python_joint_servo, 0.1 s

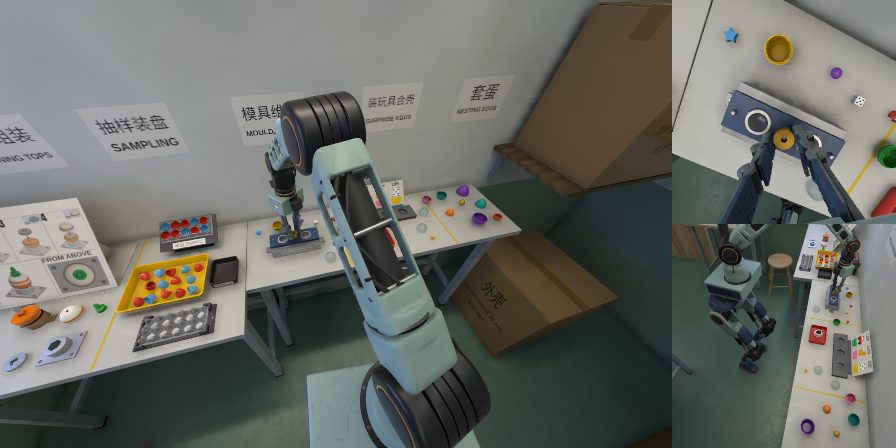R joints -20 46 -1 84 2 51 152, 569 195 882, 0 0 -100, 72 -69 -1, 29. Torso joints 356. Base. Head -9 46. Camera -1 123 1493, 69 -10 -72, -15 -99 0
arm.servo_j([-0.357, 0.797, -0.020, 1.463, 0.027, 0.884, 2.659])
arm.gripper.move(0.029)
torso.move(0.356)
base.move(0.000, 0.000, 0.000)
head.move(-0.148, 0.805)

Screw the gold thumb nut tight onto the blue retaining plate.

arm.servo_j([-0.367, 0.802, -0.033, 1.460, 0.029, 0.887, 2.692])
arm.gripper.move(0.021)
head.move(-0.146, 0.805)
